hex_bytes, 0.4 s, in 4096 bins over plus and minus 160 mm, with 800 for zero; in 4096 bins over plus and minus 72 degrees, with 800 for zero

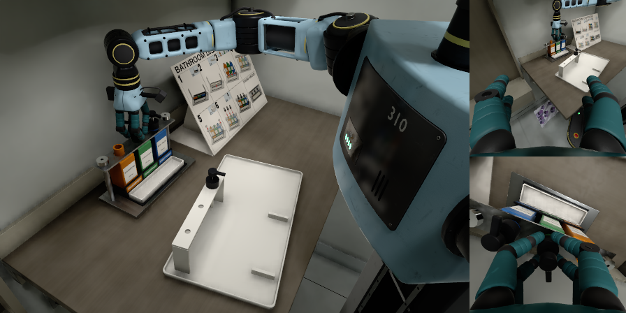R -233 486 689, 0 100 0, -11 0 -99, 8, tips 19 -12 131, 19 12 131, -19 11 130, -19 -11 130. L 8 329 38, -43 37 82, 90 8 44, 112, tips 19 66 131, 19 -66 131, -19 -66 131, -19 66 131. Base. Camera 1506, 3 63 78, 100 -5 0

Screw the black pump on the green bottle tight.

8047FF8097FB802D5FFFF80581D7F38007D47E98007DC7F28008317E2800800800800800800000800800800800800800800800800800800800800800800
